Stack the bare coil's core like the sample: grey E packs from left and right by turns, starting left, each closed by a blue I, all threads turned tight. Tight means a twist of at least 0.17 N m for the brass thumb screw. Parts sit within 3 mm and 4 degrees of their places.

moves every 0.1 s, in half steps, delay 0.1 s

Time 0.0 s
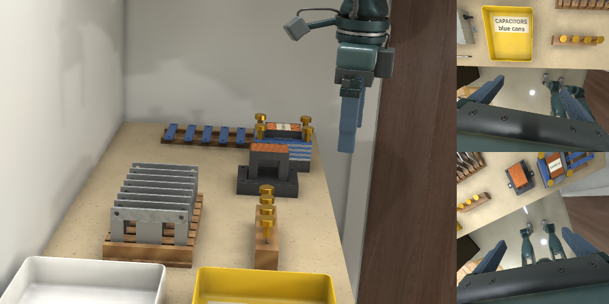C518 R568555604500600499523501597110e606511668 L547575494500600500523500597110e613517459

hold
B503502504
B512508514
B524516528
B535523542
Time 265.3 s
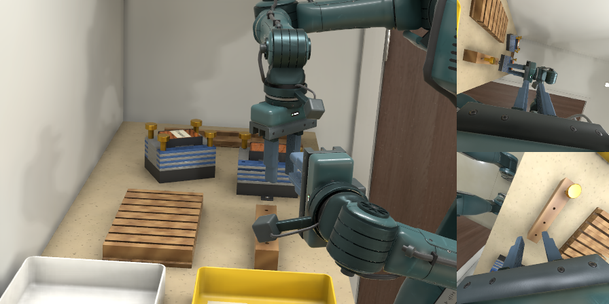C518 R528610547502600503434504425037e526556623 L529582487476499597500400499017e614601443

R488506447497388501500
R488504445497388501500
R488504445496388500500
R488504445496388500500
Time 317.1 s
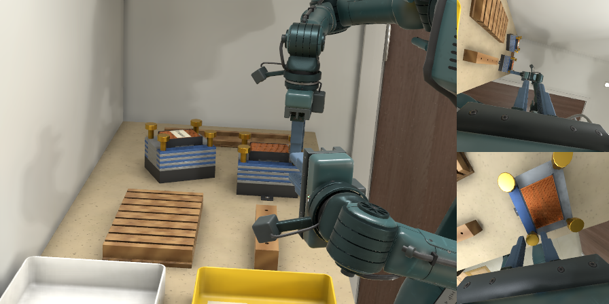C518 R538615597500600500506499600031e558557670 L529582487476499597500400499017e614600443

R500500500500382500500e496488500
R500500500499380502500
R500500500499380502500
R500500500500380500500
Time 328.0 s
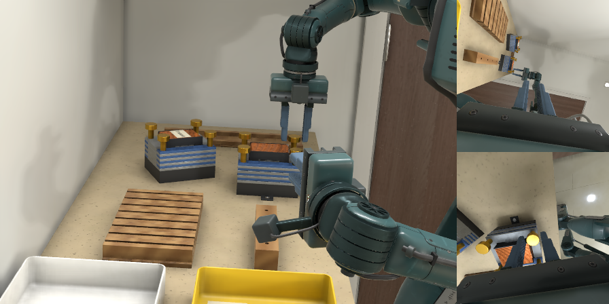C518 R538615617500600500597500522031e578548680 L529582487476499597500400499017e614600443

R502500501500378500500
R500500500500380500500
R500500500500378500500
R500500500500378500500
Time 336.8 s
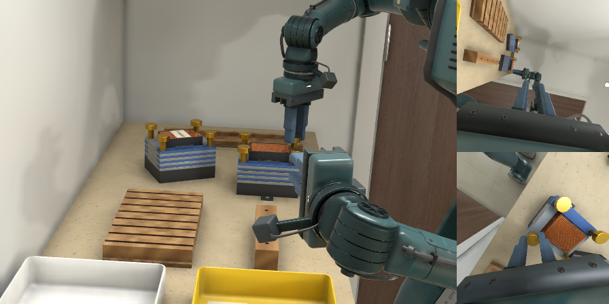C518 R539615617500600500419500442024e578548680 L529582487476499597500400499017e614600443

R500500500501620498500
R502500501500622500500
R502500501500622500500
R502500501501622498500
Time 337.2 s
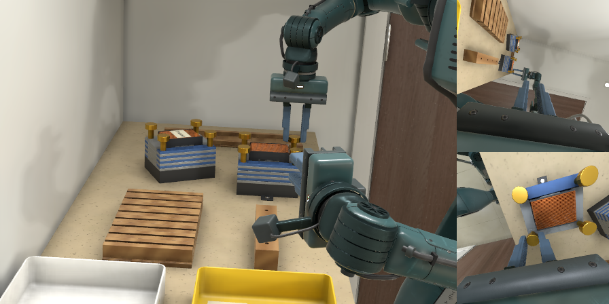C518 R538615617500600500401500515024e578548680 L529583487476499597500400499017e614600443

R502500501501620498500
R502500501500620500500
R502500501500622500500
R502500501500620500500
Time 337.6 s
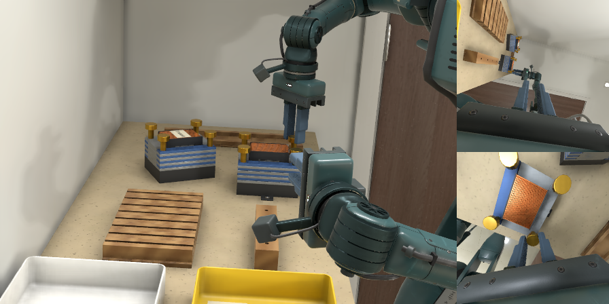C518 R538615617500600500460500592024e578548680 L529583487476499597500400499017e614600443

R502500501498622499500
R502500501498622499500
R502500501498622499500
R502500501500620500500
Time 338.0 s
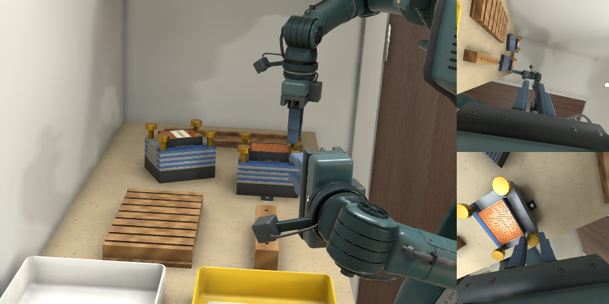C518 R538615617500600500537500593024e578548680 L529583487476499597500400499017e614600443

R503500499501620498500
R503500499500620500500
R501500498500620500500
R501500498498612499500
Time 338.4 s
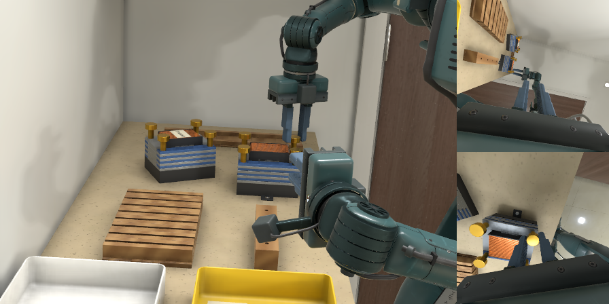C518 R538615617500600500595500530024e578549680 L529582487476499597500400499017e614600443

R500500500498570499500
R500500500500526500500
hold
hold
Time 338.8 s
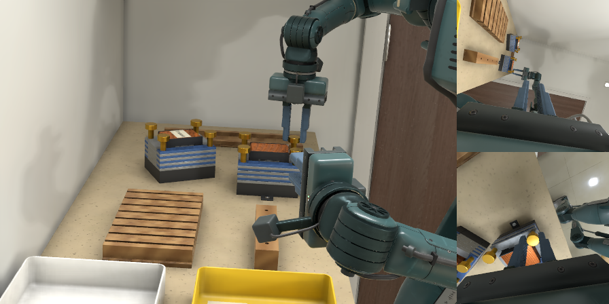C518 R539615617500600500597500477024e578549680 L529582487476499597500400499017e614600443

R500500500500452500510e497494501
R500500500500402500507
R500500500500384500500
R501500498500382500500
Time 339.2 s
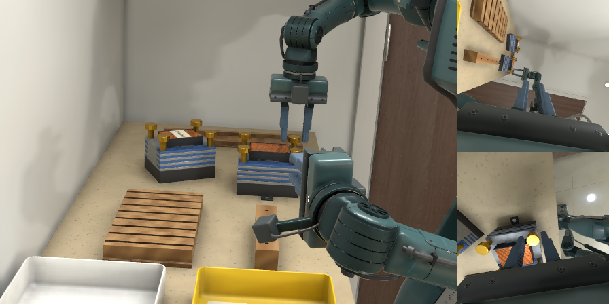C518 R539615617500600500598500521031e578548680 L529583487476499597500400499017e614601443

R500500500500380500500
R500500500500380500500
R500500500500380500500
R500500500500380500500
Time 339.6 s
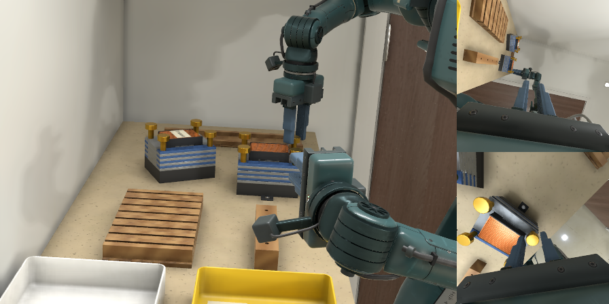C518 R539615617500600500555500583031e578548680 L529582487476499597500400499017e614601443

R500500500500380500500
R500500500500382500500
R500500500500382500500
R500500500500382500500
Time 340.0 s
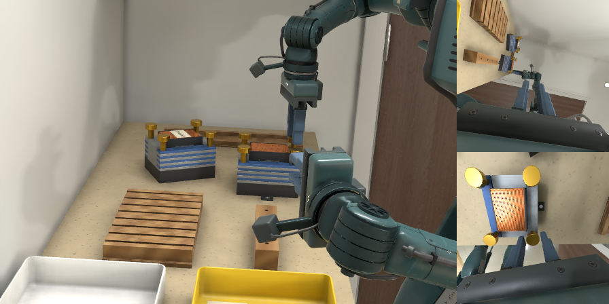C518 R539615617500600500471500596031e578548680 L529582487476499597500400499017e614601443

R500500500500380500500
R500500500500380500500
R500500500500382500500
R500500500500380500500e497494501
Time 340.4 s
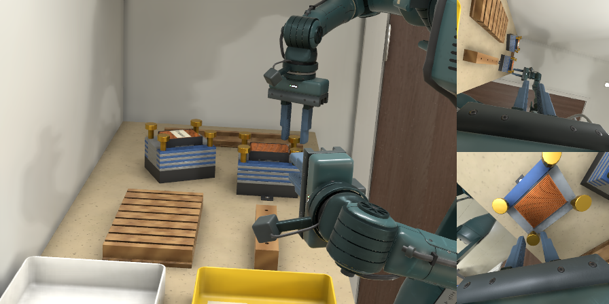C518 R539615617500600500404500528031e578549680 L529582487476499597500400499017e614601443

R500500500500382500500
R499500502499382502500
R500500500500380500500
R500500500500398500483
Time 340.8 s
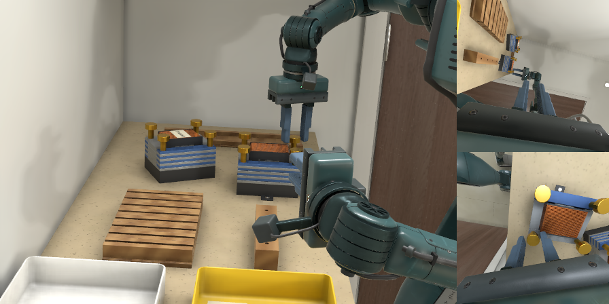C518 R539615617500600500412500453031e578548680 L529583487476499597500400499017e614600443

R500500500500478500500
R500500500500566500500
R500500500500610500500
R500500500500618500500
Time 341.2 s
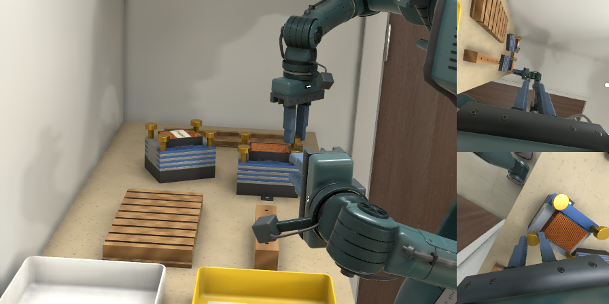C518 R539615617500600500415500447024e578548680 L529583487476499597500400499017e614600443

R500500500500620500500
R502500501500620500500
R502500501500618500500
R502500501501620498500
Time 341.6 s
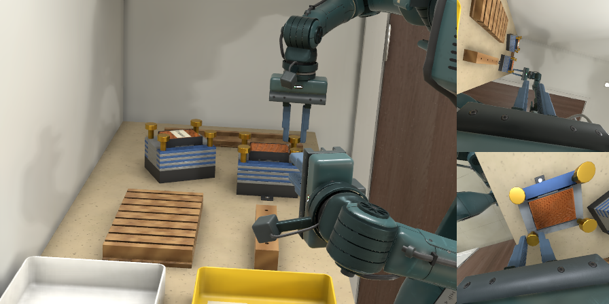C518 R538615617500600500402500520024e578548680 L529583487476499597500400499017e614600443

R502500501501622498500
R502500501501620498500
R502500501500620500500
R502500501500618500500e497492501
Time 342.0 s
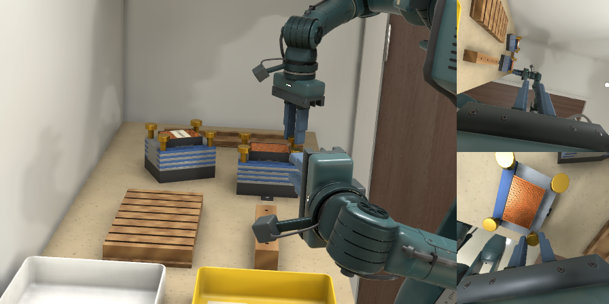C518 R538615617500600500463500593024e578549680 L529583487476499597500400499017e614600443

R502500501500620500500
R500500500500620500500
R499500502500620500500
R499500502500622500500
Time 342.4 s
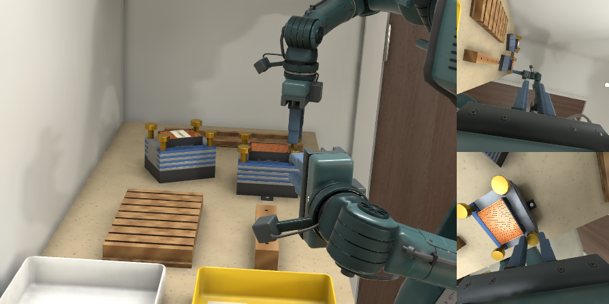C518 R539615617500600500537500593024e578548680 L529583487476499597500400499017e614600443

R499502502500622500500
R499502502500612500500
R500502500500572500500
hold
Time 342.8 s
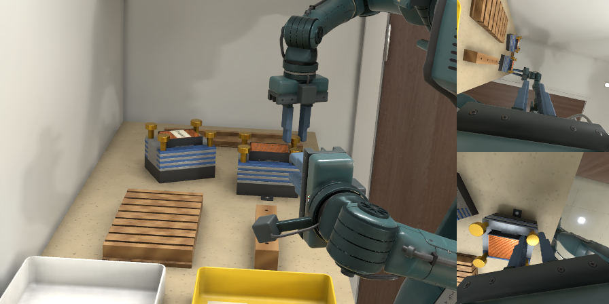C518 R538615617500600500595500532025e578548680 L529582487476499597500400499017e614600443

R500502500500506500500
hold
hold
R500502500500526500500
